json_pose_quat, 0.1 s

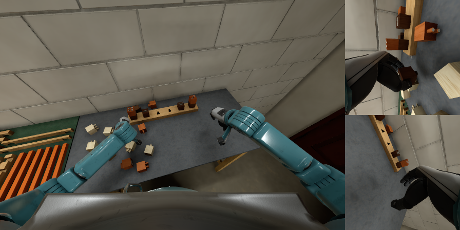R 414 -229 177, 15 -35 -92, 91 41 -1, 59, tips 15 10 124, 21 84 125, 4 84 125. L 437 298 77, 1 64 -76, -100 1 0, 34, tips 15 -22 124, 21 -71 125, 4 -71 125. Base. Camera 107 0 642, 61 0 -79, 0 -100 0
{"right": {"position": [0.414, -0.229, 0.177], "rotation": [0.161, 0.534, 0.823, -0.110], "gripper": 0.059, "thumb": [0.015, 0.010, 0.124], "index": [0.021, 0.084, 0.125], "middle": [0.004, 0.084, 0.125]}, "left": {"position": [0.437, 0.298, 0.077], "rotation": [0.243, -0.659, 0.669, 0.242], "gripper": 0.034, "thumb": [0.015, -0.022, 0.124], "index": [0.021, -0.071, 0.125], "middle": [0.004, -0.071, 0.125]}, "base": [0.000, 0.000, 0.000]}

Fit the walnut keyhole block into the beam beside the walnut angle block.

{"right": {"thumb": [0.015, 0.009, 0.124], "index": [0.021, 0.083, 0.125]}, "left": {"position": [0.436, 0.292, 0.079], "rotation": [0.244, -0.656, 0.672, 0.241], "gripper": 0.019, "thumb": [0.017, -0.048, 0.117], "index": [0.020, -0.053, 0.121], "middle": [0.004, -0.062, 0.123]}}
